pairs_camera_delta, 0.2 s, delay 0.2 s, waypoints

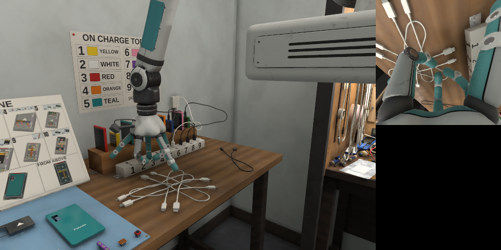R -119 112 776, 1 97 23, 43 -21 88, 20, tips 0 -18 133, 113 -37 129, 11 14 133, -11 14 133, -108 -35 133. Base. Camera 354, -1 -97 -23

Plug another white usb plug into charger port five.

position x=+2 y=+43 z=+12 rotation rx=+0.0 ry=+0.3 rz=+0.2 grip=+1 thumb thumb_x=+0 thumb_y=+0 thumb_z=+0 index index_x=+0 index_y=+0 index_z=+0 middle middle_x=+0 middle_y=+0 middle_z=+1 ring ring_x=+0 ring_y=-1 ring_z=+0 little little_x=-4 little_y=-1 little_z=-4 | base forward=+0 left=+0 turn_left=+0.0
